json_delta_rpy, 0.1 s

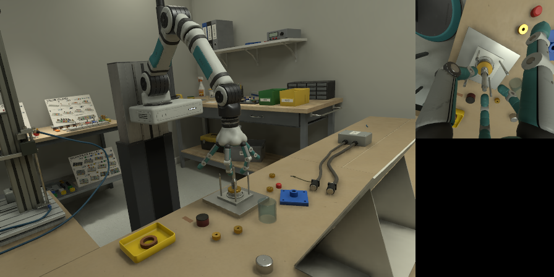R 610 -116 130, 0 0 -100, 85 -53 0, 55, tips 0 -35 147, 109 -35 133, 21 29 147, -21 29 147, -110 -36 132. Camera 1165 -801 465, -68 70 -25, 73 68 -8

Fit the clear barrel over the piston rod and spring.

{"arm": {"position": {"x": 12.3, "y": -2.3, "z": 12.6}, "rotation": {"roll": 0.0, "pitch": 0.0, "yaw": 0.5}, "grip": 0.39, "thumb": {"thumb_x": 0.0, "thumb_y": -3.0, "thumb_z": 0.0}, "middle": {"middle_x": 2.0, "middle_y": 3.0, "middle_z": 0.0}, "ring": {"ring_x": -2.0, "ring_y": 3.0, "ring_z": 0.0}, "little": {"little_x": -2.5, "little_y": -0.1, "little_z": -2.4}}}
